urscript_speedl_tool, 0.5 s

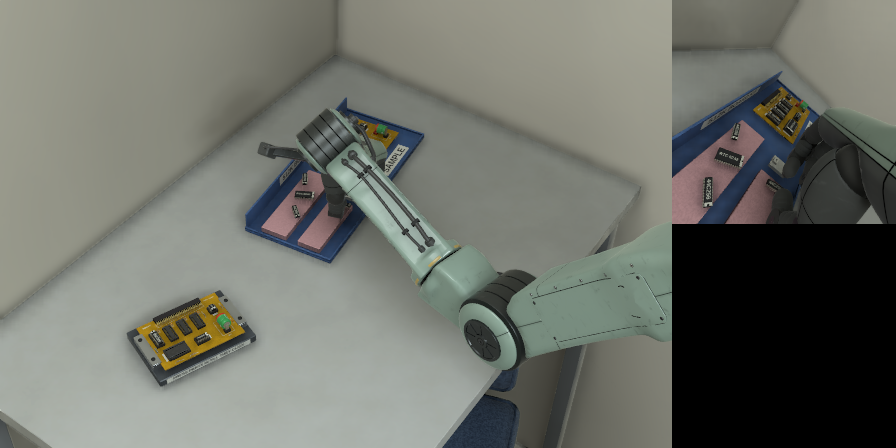R 23 1165 1256, 0 100 2, 37 -2 93, 6, tips 22 38 128, 24 75 131, 8 52 89, -13 49 80. Base. Camera 1193, 0 69 72, 100 -1 0

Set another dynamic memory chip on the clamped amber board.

speedl(in_tool([0.008, 0.005, 0.016, 0.00, 0.00, 0.00]), a=5)
rq_move(241)
set_thumb([0.000, 0.000, 0.000])
set_index([0.000, -0.003, -0.002])
set_middle([0.000, 0.000, 0.000])
set_ring([0.000, 0.000, 0.000])
set_base([0.000, 0.000, 0.000])
